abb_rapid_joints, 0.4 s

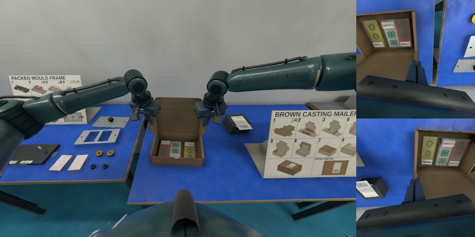R joints 112 26 -118 96 99 -64 51, 510 -100 187, 19 4 -98, -25 97 -1, 2. L joints 84 38 -81 98 78 -88 42, 514 144 186, 20 -5 -98, 30 95 1, 2. Torso joints 388. Base. Head 2 40. Camera 114 4 545, 76 3 -64, 4 -100 0
T_ROB_R: MoveAbsJ [112.3,26.3,-118.3,96.4,98.9,-64.0,51.2], vmax, fine, tool0;
T_ROB_R: g_MoveTo 2.2;
T_ROB_L: MoveAbsJ [84.2,37.8,-81.0,98.3,77.9,-87.5,42.3], vmax, fine, tool0;
T_ROB_L: g_MoveTo 2.2;
Set_torso [387.9];
Set_base [0.0,0.0,0.0];
Set_head [2.4,40.2];

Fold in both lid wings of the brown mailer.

T_ROB_R: MoveAbsJ [115.1,22.6,-121.4,100.3,94.5,-62.5,75.9], vmax, fine, tool0;
T_ROB_R: g_MoveTo 0.2;
T_ROB_L: MoveAbsJ [83.7,36.5,-81.7,102.9,72.3,-88.9,64.6], vmax, fine, tool0;
T_ROB_L: g_MoveTo 1.0;
Set_torso [386.9];
Set_base [-0.1,0.0,0.0];
